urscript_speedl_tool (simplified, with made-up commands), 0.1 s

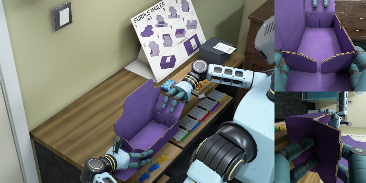R 121 1005 1206, -59 31 -75, -19 -95 -24, 14, tips 19 -18 130, 19 12 129, -19 12 129, -19 -12 128. L -2 1049 1046, 59 30 75, 79 0 -61, 112, tips 18 61 131, 19 -67 130, -19 -66 131, -19 62 132. Base. Camera 1879, 0 61 80, 100 -1 0

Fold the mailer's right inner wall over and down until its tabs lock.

right: speedl(in_tool([-0.005, 0.030, -0.034, -0.30, 0.00, -0.02]), a=5)
right: rq_move(141)
right: set_thumb([0.000, -0.072, -0.007])
right: set_index([0.000, 0.095, -0.007])
right: set_middle([0.000, 0.085, -0.007])
right: set_ring([0.000, -0.093, -0.006])
left: speedl(in_tool([0.000, 0.000, 0.000, 0.00, 0.00, 0.00]), a=5)
left: rq_move(35)
left: set_thumb([0.000, 0.000, 0.000])
left: set_index([0.000, 0.000, 0.000])
left: set_middle([0.000, 0.000, 0.000])
left: set_ring([0.000, 0.000, 0.000])
set_base([0.000, 0.000, 0.00])
